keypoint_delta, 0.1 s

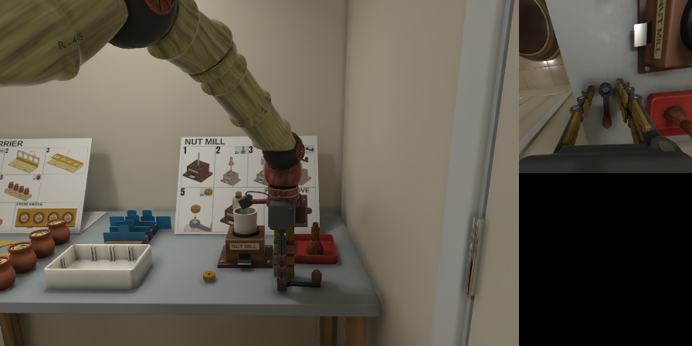R 43 421 750, 0 100 0, 13 0 99, 46. Camera 444, 0 25 97, 100 2 0

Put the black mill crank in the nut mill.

R500500500504500526497500474
